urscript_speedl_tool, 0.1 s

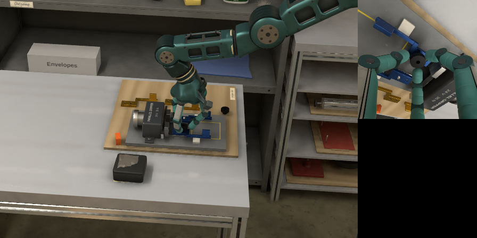R 47 964 1396, -9 100 0, -100 -9 -5, 30, tips 0 -23 152, 20 11 152, -20 12 153. Base. Camera 1925, 2 56 83, 100 -3 0

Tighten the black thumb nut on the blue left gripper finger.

speedl(in_tool([0.002, 0.008, 0.002, 0.02, 0.15, -1.98]), a=5)
rq_move(204)
set_thumb([0.000, 0.000, 0.000])
set_index([0.000, 0.000, 0.000])
set_middle([0.000, 0.000, 0.000])
set_base([0.000, 0.000, 0.00])
